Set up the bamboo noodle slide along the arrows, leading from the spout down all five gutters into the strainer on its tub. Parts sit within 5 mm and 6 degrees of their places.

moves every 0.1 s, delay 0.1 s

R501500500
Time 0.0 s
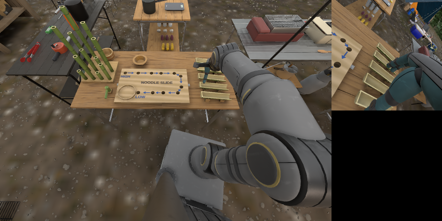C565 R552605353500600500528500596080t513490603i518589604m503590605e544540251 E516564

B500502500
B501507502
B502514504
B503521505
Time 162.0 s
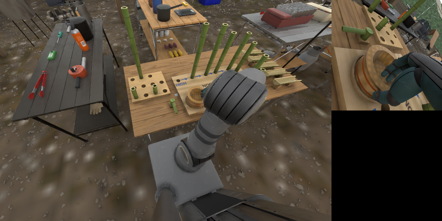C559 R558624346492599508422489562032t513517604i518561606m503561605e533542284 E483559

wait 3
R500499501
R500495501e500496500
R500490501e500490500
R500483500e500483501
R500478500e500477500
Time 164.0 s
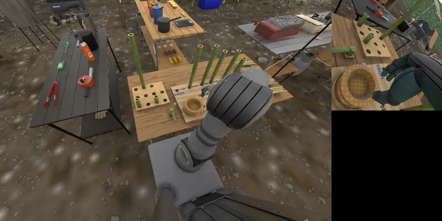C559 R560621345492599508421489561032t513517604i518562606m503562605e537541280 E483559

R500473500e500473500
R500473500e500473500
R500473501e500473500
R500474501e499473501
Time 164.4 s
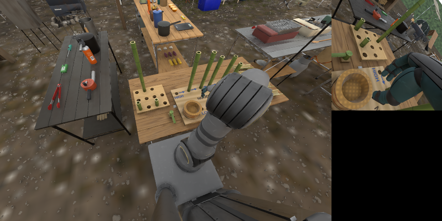C559 R561625346492599508422489562032t513517604i518562606m503562605e536543282 E483559

R500473501e500473500
R500474501e500473501
R500473501e500473500
R500475500e499474502
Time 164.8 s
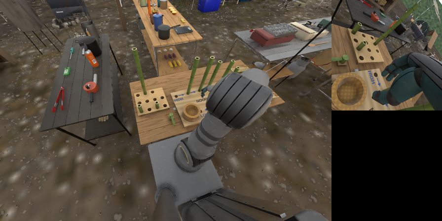C559 R560627346492599508422489561032t513517604i518562606m503562605e536546281 E483559

R500479500e497475506
R500485500e497480508
R500491501e498488506
hold
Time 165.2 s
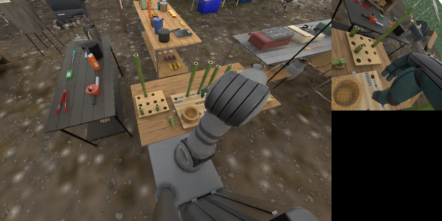C559 R555623349492599508422489562032t513517604i518562606m503562605e530542286 E483559

hold
hold
R492496505499503501500
R482493510498506501500
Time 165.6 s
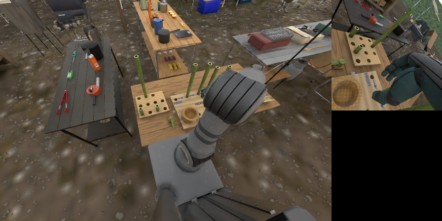C558 R560625349492599508422489561032t513517604i518562606m503562605e535543287 E483559

R469489517497509502500
R459486522496511502500t500498500i500502500m500502500
R451482527496514503500t500496500i500504500m500504500
R446480530495515503500
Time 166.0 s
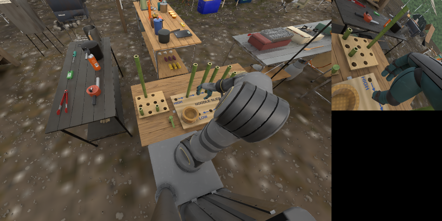C558 R551622353491599505428490568033t513517604i518562606m503562605e539542277 E483559

R444478532495516504500
R443477533495516504500
R443477534496516505500
R443477533496515505500
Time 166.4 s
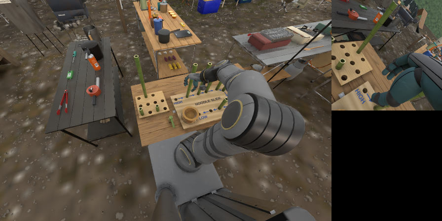C558 R533615364488599501442492581039t513513604i518565606m503566605e540542273 E483559

R444477534496515506500
R444477534496515506500
R445476534497515506500
R445476534497515505500
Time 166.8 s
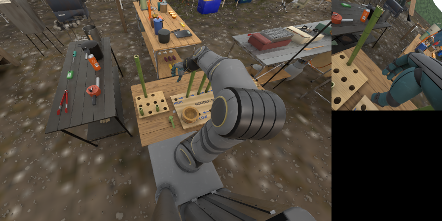C558 R514607375483599498457494590040t513513604i518566606m503566605e535542278 E483559

R445475534497515505500
R445475534497515506500
R445476534497515506500
R446476534498515507500
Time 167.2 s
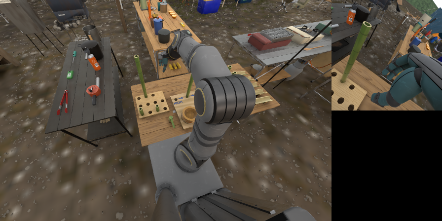C558 R495599386477597498473496596040t513513604i518566606m503566605e528543286 E483559

R445476534498516507500
R446477534498516507500
R447480532499516506500
R450485530499516506500
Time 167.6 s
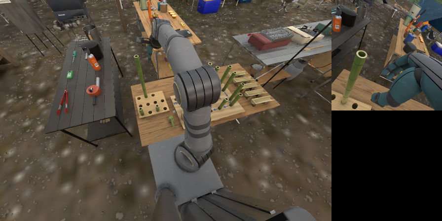C558 R478592396471596499489498599040t513513604i518566606m503566605e517547297 E483559

R457492525500515506500
R467500520500513506500
R479509513500510505500
R489514508500507504500
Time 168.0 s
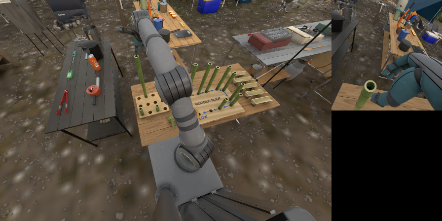C558 R460587407464593504509499600040t513513604i518566606m503566605e506555306 E483559

R496511504
R499506501
hold
hold
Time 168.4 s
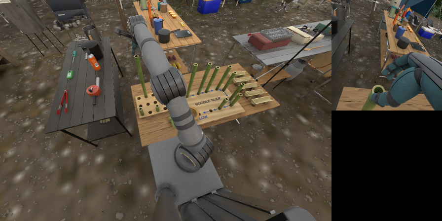C558 R457591409462592506515500599040t513513604i518566606m503566605e504557307 E483559

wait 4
R502499500
hold
hold
hold
R502511500
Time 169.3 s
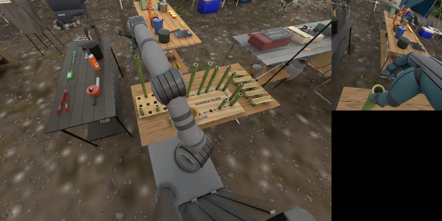C558 R457591408462592506515500599040t513513604i518566606m503566605e504557307 E483559

R504524500
R504540500
R503550500
R501553500
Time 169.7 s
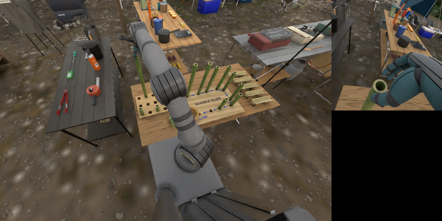C558 R458596408462592506515500599040t513513604i518566606m503566605e504556307 E483559

R500550500
R499540500
R499528501
R499516501
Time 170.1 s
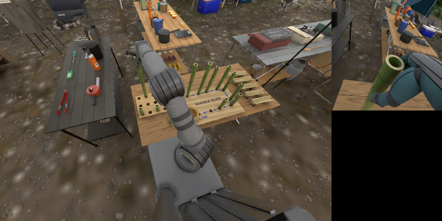C558 R458615408462592506515500599040t513513604i518566606m503566605e502558307 E483559

hold
hold
Rt500504500i500496500m500497500
Rt500506500i500494500m500495500
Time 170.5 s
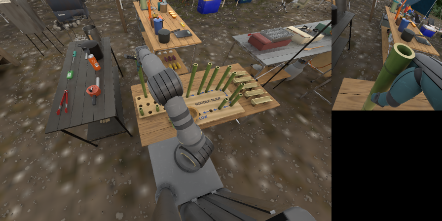C558 R457619408462592506515500599040t513513604i518566606m503566605e502559308 E483559

Ri500493500m500495500
Rt500505500i500493500m500495500
Rt500504500i500493500m500494500
Rt500504500i500493500m500495500
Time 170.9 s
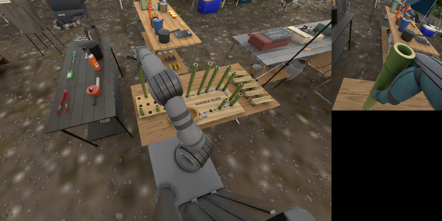C558 R457619408462592506515500599028t513519604i518558606m503561605e502559308 E483559

Rt500499500i500498499m500494500
Rm500494500
Rt500502500i499495499m500499500
Rt501510498i499492499m500500499
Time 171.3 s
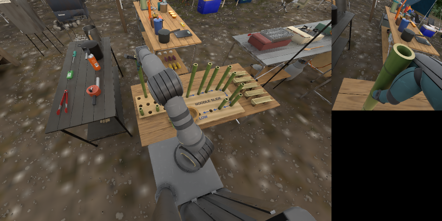C558 R457619409462592506515500599024t513518605i518555606m503554606e502559308 E483559

Rt501517496i499489497m500498498
Rt501518495i500489496m500496498
Ri500488496
Rt502513497i499490497m500497499
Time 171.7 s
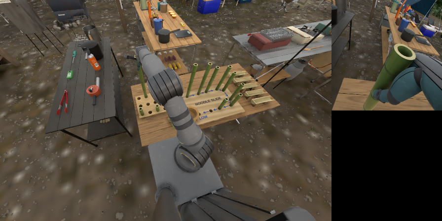C558 R457619409462592506515500599021t512520604i518553606m503555605e502559308 E483559

Ri499490497
hold
hold
R501491500
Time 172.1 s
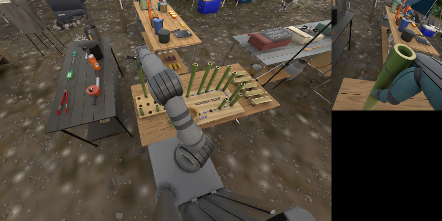C558 R457619409462592506515500599021t512520604i518554606m503555605e502559308 E483559

R501482500
R502473500500501500500
R505470499500503500500
R511470497502507499500t502515497i499488497m501496499e498493486
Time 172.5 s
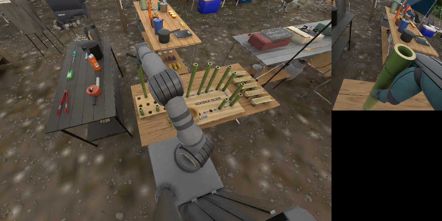C558 R457616408462592506515500599021t512520604i518554606m503555605e502558307 E483559

R520474494503511498500t502516496i499487496e497491481
R534479491504516497500t503518495i499486495m500495498e499487475
R547483488504519497500e503485471
R557488486504521496500e506484470
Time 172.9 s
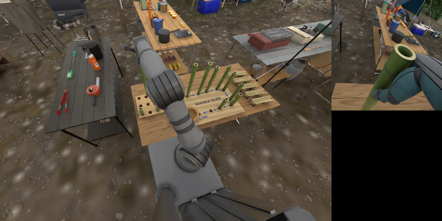C558 R462606407464592511524497597021t512520605i518553606m504555605e502555302 E483559

R562491484503522496500e507486471
R564495484503522496500
R565498484503522495500
R564503484503522495500
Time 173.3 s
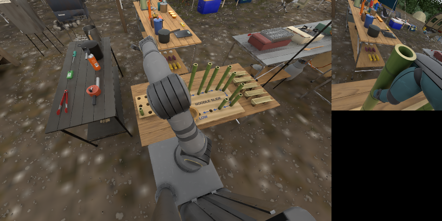C558 R480602403472593523546492588021t512520605i518553606m503554605e504550292 E483559

R561506485503522494500
R551511487502521495500
R539514490502518495500
R525517494501514496500
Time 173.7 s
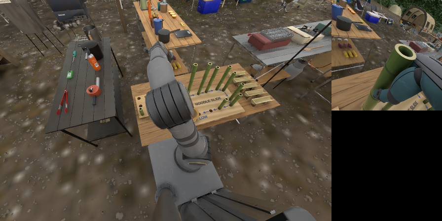C558 R503604398485593533568485571021t512520605i518553606m503554605e504549286 E483559

R515516497501509497500
R508511499
R504506500500502499500
hold
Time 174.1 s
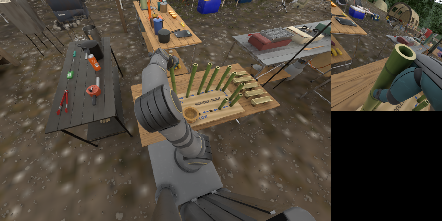C558 R510609396493593536576482562021t512520605i518553606m503554605e498551285 E483559

hold
hold
R501503501500501499500
R501506501500501498500
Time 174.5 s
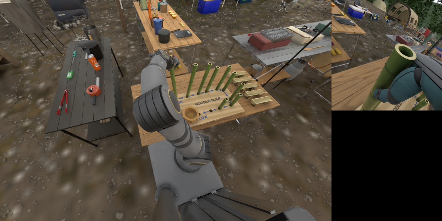C558 R511610396493593536577482561021t512520605i518553606m503554605e497552285 E483559

R501508502
R500507501
R501504501499500502500
R502501501498500505500
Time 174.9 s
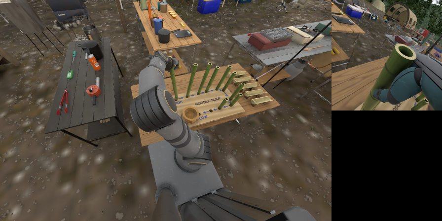C558 R511612396495593536577480561021t512520605i518553606m503554605e496553286 E483559

R502501501
R503502501499499503500
R509501503499499503500
R517499505499500505500
